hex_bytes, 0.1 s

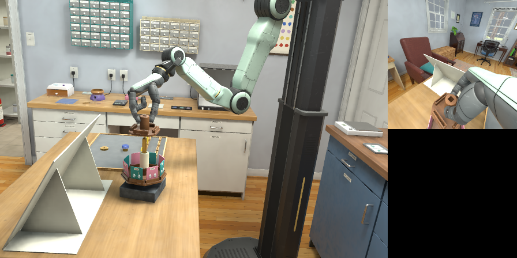R -148 321 1070, 14 88 -46, -96 0 -29, 14, tips 19 33 148, 21 76 150, 8 54 75, -14 51 67. Base. Camera 601, 2 31 95, 100 -6 0

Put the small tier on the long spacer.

7DF7FB84E7E87FE803FFF800800800800800800800800800800800800800800800
